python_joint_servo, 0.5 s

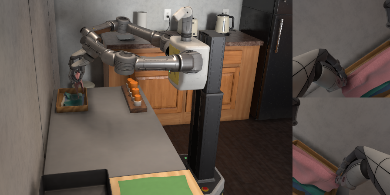R joints 89 68 -81 93 -108 59 -127, 705 -243 182, 4 0 -100, 100 -1 4, 0, tips 17 41 134, 24 56 133, 6 55 131, -11 73 131. L joints 90 31 -66 79 -123 81 -114, 708 -46 183, 3 0 -100, -100 1 -3, 0, tips 17 -44 134, 24 -54 132, 6 -54 131, -11 -73 131. Torso joints 641. Base. Camera 743 1886 853, -21 -90 -38, -97 22 3
right.servo_j([1.559, 1.181, -1.422, 1.621, -1.886, 1.034, -2.219])
right.gripper.move(0.000)
right.move_thumb(0.017, 0.041, 0.134)
right.move_index(0.024, 0.056, 0.133)
right.move_middle(0.006, 0.055, 0.131)
right.move_ring(-0.011, 0.073, 0.131)
left.servo_j([1.563, 0.536, -1.151, 1.370, -2.154, 1.407, -1.993])
left.gripper.move(0.000)
left.move_thumb(0.017, -0.044, 0.134)
left.move_index(0.024, -0.054, 0.132)
left.move_middle(0.006, -0.054, 0.131)
left.move_ring(-0.011, -0.073, 0.131)
torso.move(0.641)
base.move(0.000, 0.000, 0.000)

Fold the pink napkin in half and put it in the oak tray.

right.servo_j([1.557, 1.185, -1.422, 1.621, -1.885, 1.031, -2.221])
right.move_thumb(0.019, 0.049, 0.132)
right.move_index(0.023, 0.051, 0.131)
right.move_middle(0.006, 0.052, 0.130)
left.servo_j([1.564, 0.532, -1.152, 1.367, -2.155, 1.408, -1.993])
left.move_thumb(0.018, -0.049, 0.132)
left.move_index(0.024, -0.052, 0.132)
left.move_middle(0.006, -0.052, 0.130)
base.move(0.000, -0.012, 0.000)
